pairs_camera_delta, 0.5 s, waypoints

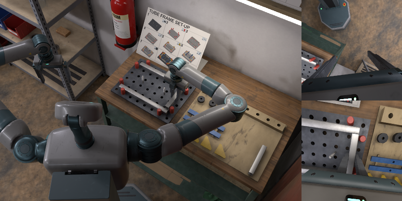R 137 -21 1757, 2 56 83, 82 46 -34, 25. L -485 -106 1627, 2 57 82, -100 3 1, 128. Base. Camera 1510, -2 -56 -82

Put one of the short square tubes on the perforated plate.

R: position x=+2 y=+8 z=+11 grip=-24 | L: position x=+0 y=+0 z=+0 rotation rx=+0.1 ry=+0.0 rz=+0.0 | base forward=+0 left=+0 turn_left=+0.0
